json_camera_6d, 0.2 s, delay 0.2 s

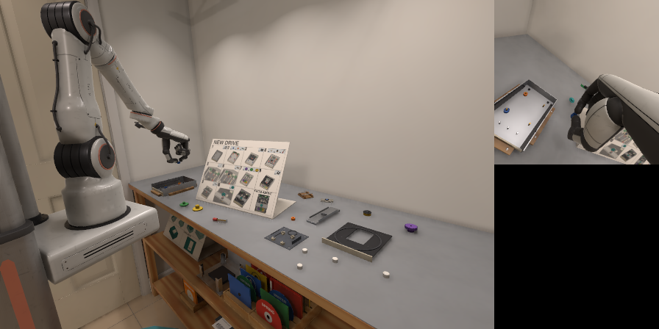R -329 -9 1218, 12 95 28, 71 -28 65, 0, tips 24 52 155, 26 80 157, 9 63 94, -14 59 83, -31 58 76. Base. Camera 419, -7 -97 -23
{"arm": {"position": [-0.329, -0.009, 1.218], "rotation": [-0.698, -0.121, 0.706, 0.706, -0.278, 0.651], "gripper": 0.000, "thumb": [0.024, 0.052, 0.155], "index": [0.026, 0.080, 0.157], "middle": [0.009, 0.063, 0.094], "ring": [-0.014, 0.059, 0.083], "little": [-0.031, 0.058, 0.076]}, "base": [0.000, 0.000, 0.000]}

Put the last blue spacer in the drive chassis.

{"arm": {"position": [-0.379, 0.064, 1.277], "rotation": [-0.661, -0.137, 0.737, 0.741, -0.271, 0.615], "gripper": 0.000, "thumb": [0.024, 0.056, 0.154], "index": [0.026, 0.077, 0.156], "middle": [0.009, 0.063, 0.094], "ring": [-0.014, 0.060, 0.083], "little": [-0.030, 0.058, 0.076]}, "base": [0.000, 0.000, 0.000]}
